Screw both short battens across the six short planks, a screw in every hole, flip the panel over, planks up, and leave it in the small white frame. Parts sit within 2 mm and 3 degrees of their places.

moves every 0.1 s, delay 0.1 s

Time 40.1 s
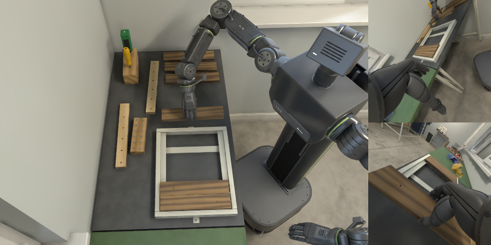C557 R507783443512599501504501400054t513507605i518573606m504573605r490573602l477573592e536712523 L597761308500600500588500453080t513510603i518411604m503410605r489410602l476412586e687724314

R502498424
R503498424499500499500t501532493
R502498424t501528495i500485499m500490499
R503499424499500499500t500524497i500488500m501491499r501496500
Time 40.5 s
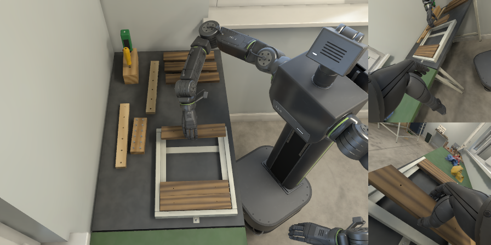C557 R507783419513599501504500400054t513507605i517573605m503573605r489573602l477572592e524730511 L597761308500600500588500453080t513510603i518411604m503410605r489410602l476412586e687724314

R503502425t500520498i500491500m501493499
R503506427t499517498i500492500r500497500
R503511435500500500500t500519498i500491500m500493499
R502514449t501526496i500487499m500491499r500496500
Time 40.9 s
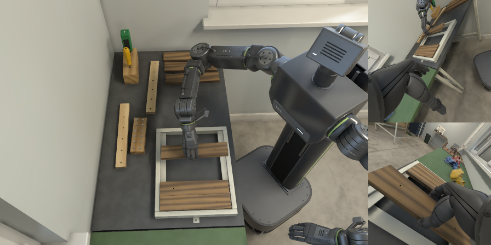C557 R508784393515599501504500400055t513506605i518573606m504573606r489573602l477572592e514745486 L597761308500600500588500453080t513510603i518411604m503410605r489410602l476412586e688724314

R502513466500500500500t501533493i499483498m500489498r500495500
R501508482t501534493l500499500
R501504493t502535492i500482498m500488498
Rt502534492
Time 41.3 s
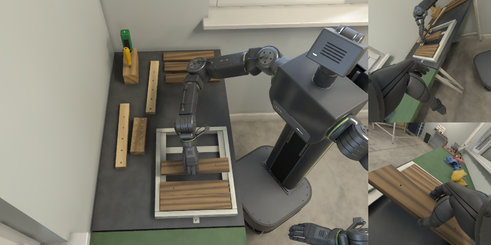C557 R508787381515599501504500400054t513507605i517573605m503573605r489573602l477571592e513749477 L597761307500600500588500453080t513510603i518411604m503410605r489410602l476412586e688724314

Rt501532493i500483498
Rt501528495i499486499m501490498
Rt500524497i500488500m501491499r501496500
Rt500520498i500490500m500492499r501497500
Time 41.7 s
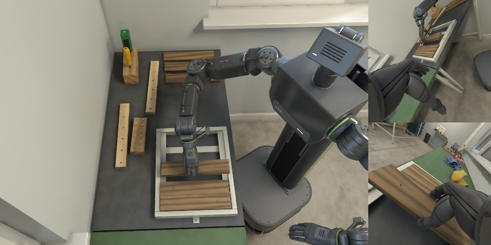C557 R508788381515599501504500400054t513506605i517573605m504573605r489573602l477571592e513749477 L597761308500600500588500453080t513510603i518411604m503410605r489410602l476412586e688724314

Rt499518498i500491500m500493499
R501499502t500519498
Rt501526496i499487499m500491499
R500499502t501534493i499483498m500489498r500495499
R500499502t502535492i500482498m500488498
hold
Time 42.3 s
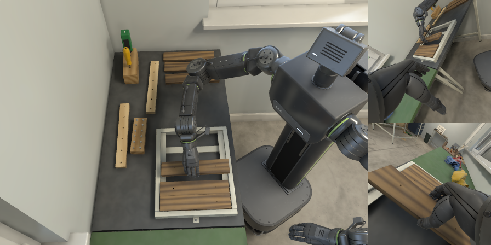C557 R509788381515599501504500400054t513506604i517573605m503573605r489573602l477571592e513749477 L597761308500600500588500453080t513510603i518411604m503410605r489410602l476412586e688724314

Rr500495500
Rt501532494i500484499m501489499
R501500501t500525496i500487499m501491499
R501506502499499500500t500521497i500490499m501492499r501496500
R501512502499497501500t499518498i500491500m500493499r501497500
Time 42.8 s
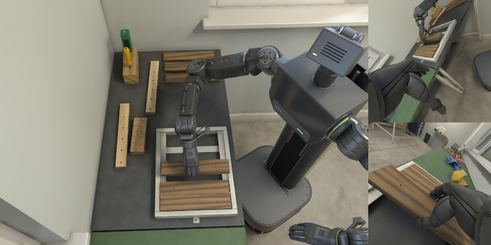C557 R508788381515599501504500400054t513506605i518573606m503573606r489573602l477571592e513749477 L597761308500600500588500453080t513510603i518411604m503410605r489410602l476412586e688724314

R500515502t499517499i500492500
R500514502
R497510501t500522498i499490500m500492499r500497500
R494507501500500501500t501533494i499484499m500490499r500496500
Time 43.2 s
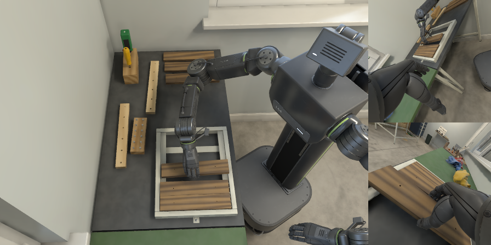C557 R508792382514599500506499400055t513505605i518573605m503573605r490573602l477571592e514751477 L597761308500600500588500453080t513510603i518411604m503410605r489410602l476412586e688724314

R495507501500500504500t502536492i499482498m500489498r500495500
R498509501500500506500i500482498m501488498
R501508501500500506500
hold
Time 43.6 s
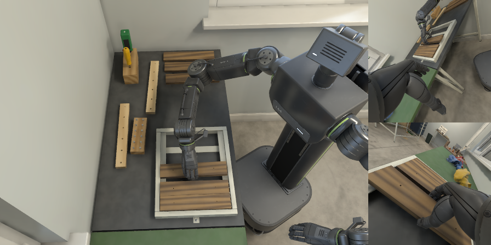C557 R507795382511599500506500400054t513507605i517573606m503573606r489573602l477571592e515751477 L597761308500600500588500453080t513510603i518411604m503410605r489410602l476412586e688724314

Rm500488498
Rt500531493i500484498m500489498
Rt500527495i500486499m500490498r500496500
Rt500525496i500487499
Rt500518498i500491500m500493499r500497500
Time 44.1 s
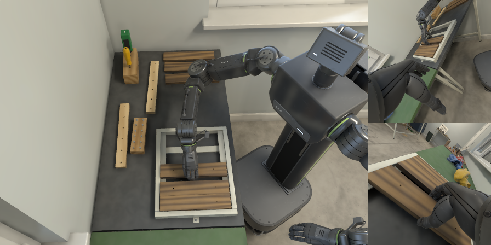C557 R507796382508600500506500400055t513506604i518573605m503573605r489573602l477571592e515751477 L597761308500600500588500453080t513510603i518411604m503410605r489410602l476412586e688724314

Rt500506500i500497500m500498500r500499500
R500500501t500499500i500501500m500501500r500501500
Ri500501500m500501500r500502500l500502500
Rt500499500i500502500m500502500r500502500l501500500
Rt500499500i500502500m500503500r500503500l501501500
Rt500494500i500505500m500506500r500505500l500506499
Rt500492500i500508500m500511500r500507500l499509497
Rt499495500i500505500m500512500r500504500l499508497
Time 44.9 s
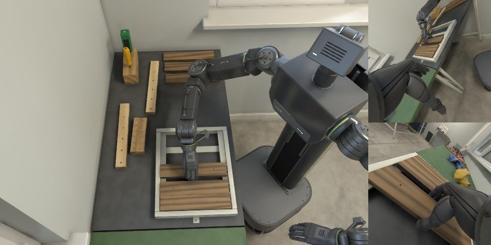C557 R507796382508600500506500400062t513502605i518577605m504575605r489577602l478574592e515752477 L597761308500600500588500453080t513510603i518411604m503410605r489410602l476412586e688724314

Ri500501500m500512499l499504499
Ri500498500m500512498
Rt500501500
R501500499499500500500m499511498
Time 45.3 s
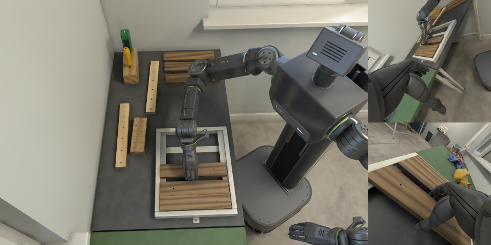C557 R507796382508600500506500400072t513497604i518581605m504580606r489581602l476581589e515751478 L597761308500600500588500453080t513510603i518411604m503410605r489410602l476412586e687724314

R501498500493500499500m499511498l500501499
R500495501487501499500
R500493503482502498500m499511498
R499492503480502499500m500510498
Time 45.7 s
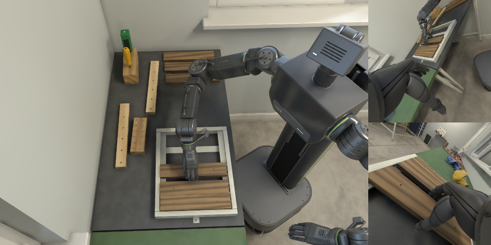C557 R507795382509599492505492400072t513498605i518581605m503584605r489581602l477579590e517752482 L597761308500600500588500453080t513510603i518411604m503410605r489410602l476412586e688724314

R499493496484502499500
R499495488
R500497482m499507499
R500498479
